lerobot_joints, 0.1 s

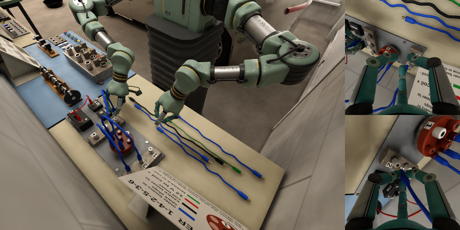R joints 84 9 -110 97 71 -82 116, 554 34 942, 50 7 -86, 85 15 51, 11, tips 0 -13 145, 13 8 145, -11 7 146. L joints 85 64 -101 122 87 -63 36, 473 253 995, 33 -28 -90, -64 63 -43, 25, tips 0 20 146, 17 -10 146, -18 -10 147. Torso joints 470. Base. Camera 733 536 1535, -46 -39 -80, -66 75 2
{"right_j1.pos": 84.0, "right_j2.pos": 8.8, "right_j3.pos": -110.0, "right_j4.pos": 96.6, "right_j5.pos": 71.5, "right_j6.pos": -81.6, "right_j7.pos": 115.8, "right_grip.pos": 8, "right_thumb_x.pos": 0.0, "right_thumb_y.pos": -12.7, "right_thumb_z.pos": 145.3, "right_index_x.pos": 12.9, "right_index_y.pos": 7.6, "right_index_z.pos": 145.2, "right_middle_x.pos": -10.5, "right_middle_y.pos": 6.8, "right_middle_z.pos": 145.6, "left_j1.pos": 84.8, "left_j2.pos": 64.2, "left_j3.pos": -100.6, "left_j4.pos": 121.6, "left_j5.pos": 87.2, "left_j6.pos": -63.4, "left_j7.pos": 35.8, "left_grip.pos": 17, "left_thumb_x.pos": 0.0, "left_thumb_y.pos": 20.3, "left_thumb_z.pos": 146.4, "left_index_x.pos": 17.5, "left_index_y.pos": -10.2, "left_index_z.pos": 146.4, "left_middle_x.pos": -17.5, "left_middle_y.pos": -10.3, "left_middle_z.pos": 146.5, "t1.pos": 469.9, "forward.pos": 0.0, "left.pos": 0.0, "turn_left.pos": 0.0}

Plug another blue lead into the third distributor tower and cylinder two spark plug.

{"right_j1.pos": 83.1, "right_j2.pos": 8.6, "right_j3.pos": -109.9, "right_j4.pos": 94.4, "right_j5.pos": 70.5, "right_j6.pos": -80.1, "right_j7.pos": 113.9, "right_grip.pos": 9, "right_thumb_x.pos": 0.0, "right_thumb_y.pos": 9.2, "right_thumb_z.pos": 131.6, "right_index_x.pos": -15.0, "right_index_y.pos": -5.8, "right_index_z.pos": 125.2, "right_middle_x.pos": 18.2, "right_middle_y.pos": -5.8, "right_middle_z.pos": 124.6, "left_j1.pos": 83.1, "left_j2.pos": 70.4, "left_j3.pos": -100.0, "left_j4.pos": 120.2, "left_j5.pos": 94.7, "left_j6.pos": -57.8, "left_j7.pos": 16.1, "left_grip.pos": 17, "left_thumb_x.pos": 0.0, "left_thumb_y.pos": 19.8, "left_thumb_z.pos": 145.8, "left_index_x.pos": 17.7, "left_index_y.pos": -10.2, "left_index_z.pos": 146.3, "left_middle_x.pos": -17.3, "left_middle_y.pos": -10.6, "left_middle_z.pos": 146.1, "t1.pos": 469.9, "forward.pos": 0.1, "left.pos": -0.2, "turn_left.pos": 0.0}
